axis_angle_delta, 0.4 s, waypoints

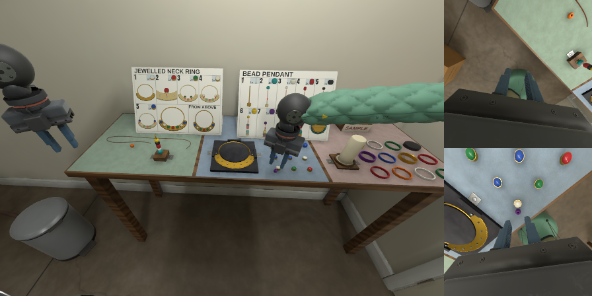R 580 -134 57, 0 0 -100, -44 -90 0, 28. L 452 500 180, 0 0 -100, 55 -83 0, 30. Head 7 41. Camera 142 12 488, 75 9 -66, 12 -99 0

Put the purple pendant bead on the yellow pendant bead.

right position: 0.1 -0.2 -4.3; rotation: -0.09 0.05 -1.00 1.2
left position: 0.0 0.0 0.0; rotation: 0.74 -0.18 -0.65 0.1
